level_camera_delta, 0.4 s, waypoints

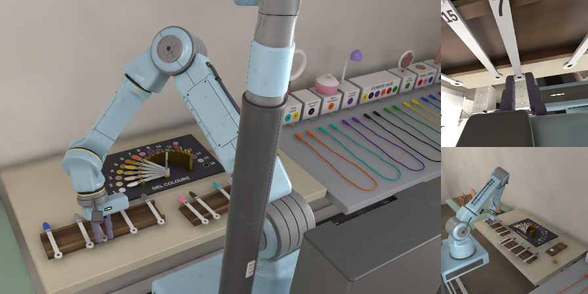R -216 840 834, 20 93 -31, 84 0 54, 17. Base. Camera 1679, 5 56 83, 100 -8 0

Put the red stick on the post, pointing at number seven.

R529428562499490500483 B500500500
